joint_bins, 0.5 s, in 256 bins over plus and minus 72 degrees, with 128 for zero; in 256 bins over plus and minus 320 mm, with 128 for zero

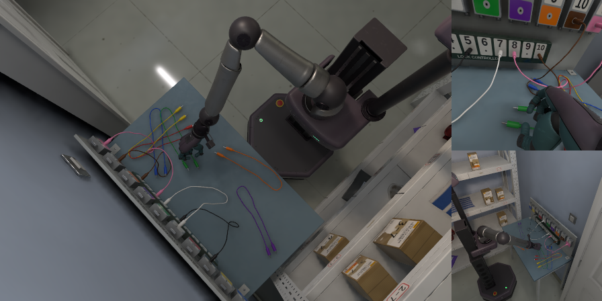R joints 70 68 42 103 -7 -7 -18, 542 -198 46, 18 40 -90, 91 -42 0, 8, tips 17 30 106, 18 64 108, 6 43 74, -10 40 66, -22 39 59. Torso joints 746. Base. Camera 570 37 1497, -10 -11 -99, -74 68 0

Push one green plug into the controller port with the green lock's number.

128 129 128 128 127 129 127 23 128 128 128 128 128 128 128 128 128 128 128 128 128 128 128 128 128 128 128
